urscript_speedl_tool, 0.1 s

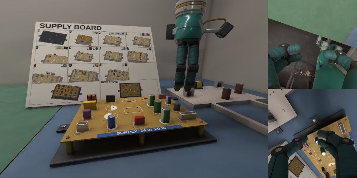R 119 64 295, -1 100 0, -24 -1 -97, 21, tips 0 -19 146, 12 19 147, -12 19 147. L -355 -54 17, -1 100 0, 89 1 46, 43, tips 0 31 130, 12 -29 130, -12 -29 131. Base. Head -11 15. Camera 149, 0 26 97, 100 0 0

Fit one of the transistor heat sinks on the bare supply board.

speedl(in_tool([0.079, -0.176, 0.004, 0.01, 0.03, -0.69]), a=5) # right
rq_move(212) # right
set_thumb([0.000, 0.000, 0.000]) # right
set_index([0.000, 0.000, 0.000]) # right
set_middle([0.000, 0.000, 0.000]) # right
speedl(in_tool([0.000, 0.000, 0.000, 0.00, 0.00, 0.00]), a=5) # left
rq_move(168) # left
set_thumb([0.000, 0.000, 0.000]) # left
set_index([0.000, 0.000, 0.000]) # left
set_middle([0.000, 0.000, 0.000]) # left
set_base([0.000, 0.000, 0.00])
set_head([0.00, 0.00])
